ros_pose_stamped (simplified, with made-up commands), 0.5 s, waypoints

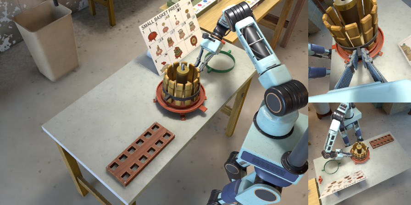R 458 -260 121, 15 74 -66, 98 -20 1, 14. Base. Camera 77 817 1176, 33 -56 -76, -87 -50 -1
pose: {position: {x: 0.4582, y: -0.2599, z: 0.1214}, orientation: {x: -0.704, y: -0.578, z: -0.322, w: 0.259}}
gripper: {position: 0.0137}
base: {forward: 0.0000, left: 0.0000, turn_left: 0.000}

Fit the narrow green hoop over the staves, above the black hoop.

pose: {position: {x: 0.4583, y: -0.2599, z: 0.1204}, orientation: {x: -0.705, y: -0.579, z: -0.319, w: 0.257}}
gripper: {position: 0.0359}
